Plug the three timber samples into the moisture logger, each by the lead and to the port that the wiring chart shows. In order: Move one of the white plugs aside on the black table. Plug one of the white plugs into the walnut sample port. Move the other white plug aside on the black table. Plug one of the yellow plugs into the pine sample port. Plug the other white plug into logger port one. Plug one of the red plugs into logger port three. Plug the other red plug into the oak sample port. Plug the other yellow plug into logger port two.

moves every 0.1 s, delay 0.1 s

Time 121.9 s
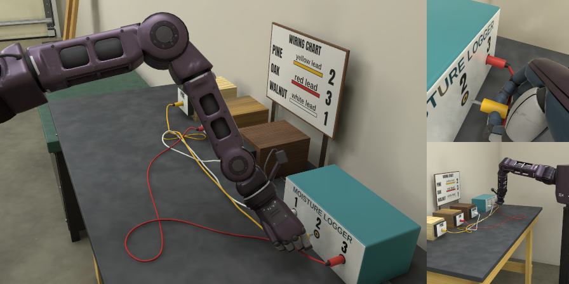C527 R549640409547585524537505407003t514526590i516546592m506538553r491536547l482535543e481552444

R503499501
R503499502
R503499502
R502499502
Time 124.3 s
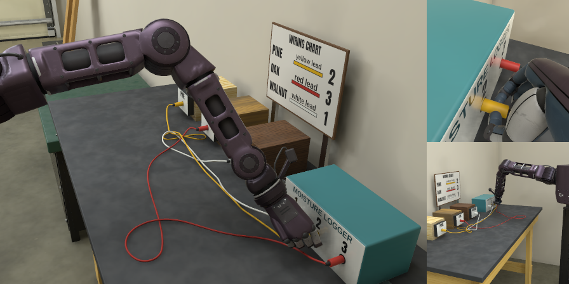C527 R553640411547585524537506407003t513527590i515546592m506538553r491536547l482535543e481555444

hold
Rt503514492i504484489
Rt501505498i501494497
Rt500499500i500501500
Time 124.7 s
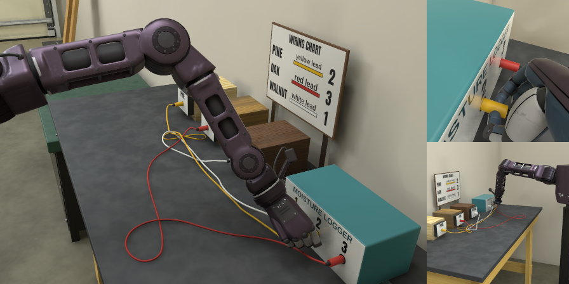C527 R553640411547585524537506407003t514527590i515547592m506538553r491536547l482535543e481555445

Rt499497500i500503500
Rt499494500i500504499
Rt499488499i499513498m500499504r500500503l500499503
Rt500493500i498514498m500500505r500499503
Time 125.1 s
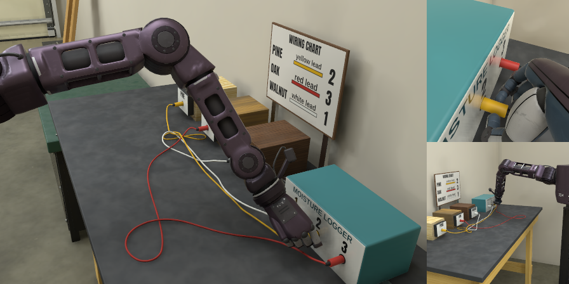C527 R553640411547585524538506407010t513522590i515551592m506538553r491536547l482535543e481555445

Rt501498500i499508499m500500505r500498506l501498505
R498497499t501502500m500500505r500499503l500500503
R496488498i500498501m500499504l500500503
R491478497t500501500m500499504r500500502l500500501
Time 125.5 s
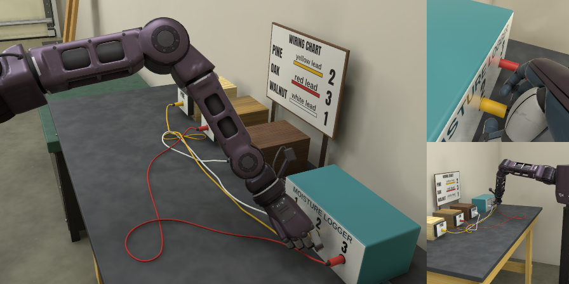C527 R553639411547585524537505407019t514518590i514561591m506537560r491534552l482533547e481555444

R482472494l500500501
R475468491t499495501i499506500l501500501
R473461489t499487506i499517508r500500502
R475454489t499483512i499524513
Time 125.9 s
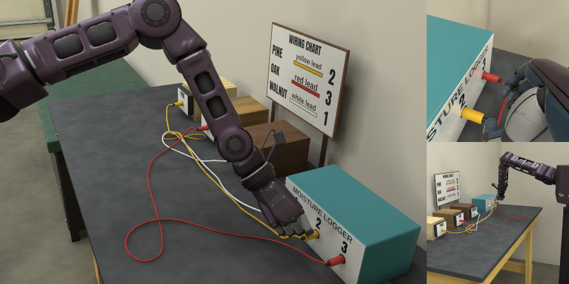C527 R545627408547585524538505407021t514516591i513563592m506536562r492534554l482534549e478543443

R479448490t500479512i500520511
R482444491t502482507l500499501
R484444492t500489502i501504500
R484443493t499495499i500502499
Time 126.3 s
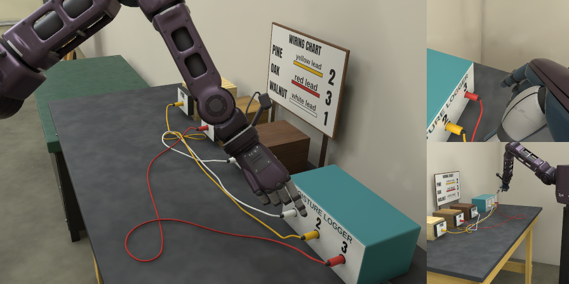C527 R537606404547585524538506407057t514492604i513587605m506536563r492534555l482533550e469523440

R485445493
R486449494
R489460495t500499500
R492471497
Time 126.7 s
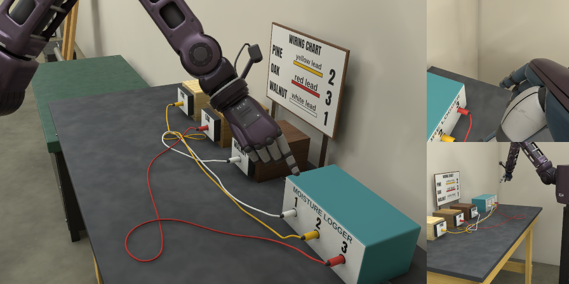C527 R531585401547585524537506407058t513490603i513585605m506536563r492534555l482533550e455508435

R496485499
R498494500
hold
hold
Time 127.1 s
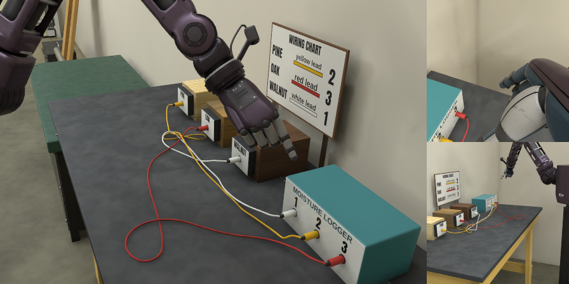C527 R530580400547585524537505407059t513489603i513585605m506536563r492534555l482533550e449504433

hold
hold
hold
R500499502
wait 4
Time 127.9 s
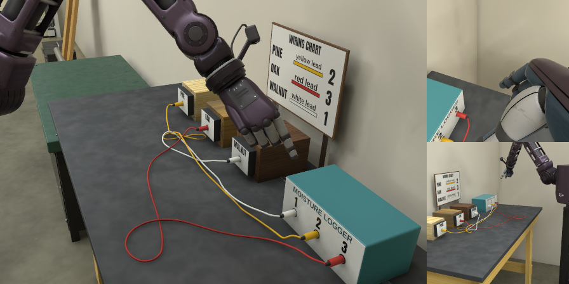C527 R530580400547585524537505407059t513489603i513585605m506536563r492534555l482533550e449504434

hold
hold
hold
hold
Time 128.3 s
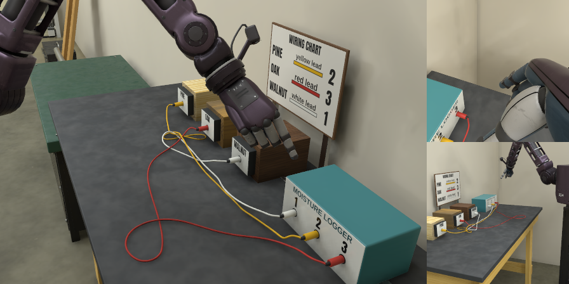C527 R530580400547585524537505407059t513489603i513585605m506536563r492534555l482533550e449504434

hold
hold
